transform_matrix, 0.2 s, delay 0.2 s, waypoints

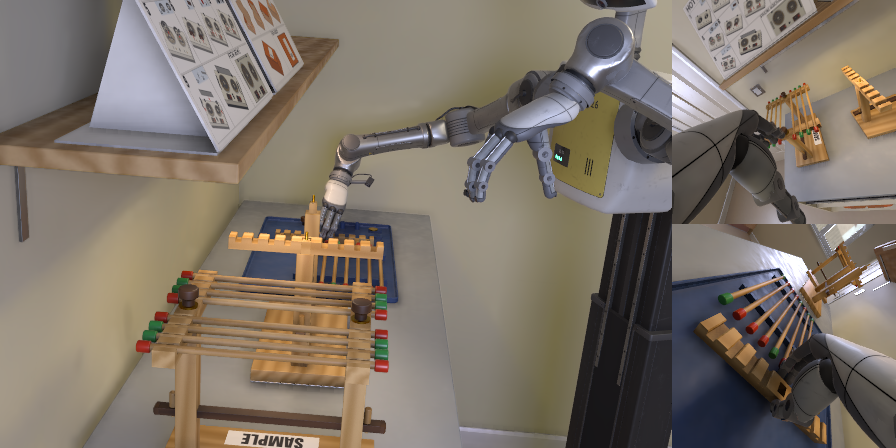R 485 -613 31, 29 -9 -95, 31 95 0, 32, tips 15 27 134, 25 75 135, 6 75 135, -11 76 132. L 519 429 461, 0 0 -100, -100 0 0, 104, tips 9 10 133, 25 -112 135, 6 -113 135, -11 -113 131. Base. Camera 1093 1421 755, -28 -91 -31, -96 28 6
right matrix: -0.903 0.313 0.293 0.485 0.299 0.950 -0.094 -0.613 -0.308 0.002 -0.951 0.031; gripper: 0.032; thumb: 0.015 0.027 0.134; index: 0.025 0.075 0.135; middle: 0.006 0.075 0.135; ring: -0.011 0.076 0.132
left matrix: 0.000 -1.000 -0.002 0.519 -1.000 0.000 0.000 0.429 0.000 0.002 -1.000 0.461; gripper: 0.104; thumb: 0.009 0.010 0.133; index: 0.025 -0.112 0.135; middle: 0.006 -0.113 0.135; ring: -0.011 -0.113 0.131
base: 0.000 0.000 0.000

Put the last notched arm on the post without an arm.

right matrix: -0.902 0.319 0.292 0.485 0.303 0.948 -0.100 -0.614 -0.309 -0.002 -0.951 0.022; gripper: 0.033; thumb: 0.015 0.026 0.134; middle: 0.007 0.077 0.135
left matrix: 0.000 -1.000 -0.001 0.519 -1.000 0.000 -0.001 0.429 0.001 0.001 -1.000 0.461
